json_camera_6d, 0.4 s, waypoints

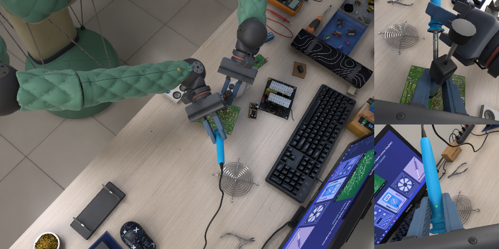R 92 38 952, 39 92 -9, -87 40 30, 19. L 121 -76 1017, -33 90 28, -93 -36 8, 18. Base. Camera 1036, 7 -39 -92
{"right": {"position": [0.092, 0.038, 0.952], "rotation": [-0.311, 0.034, -0.950, -0.868, 0.398, 0.299], "gripper": 0.019}, "left": {"position": [0.121, -0.076, 1.017], "rotation": [-0.170, 0.235, -0.957, -0.928, -0.364, 0.075], "gripper": 0.018}, "base": [0.000, 0.000, 0.000]}

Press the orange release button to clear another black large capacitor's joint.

{"right": {"position": [0.013, -0.001, 0.870], "rotation": [-0.137, -0.138, -0.981, -0.868, 0.493, 0.052], "gripper": 0.001}, "left": {"position": [0.043, -0.096, 1.007], "rotation": [-0.375, 0.394, -0.839, -0.875, -0.450, 0.179], "gripper": 0.000}, "base": [0.000, 0.000, 0.001]}
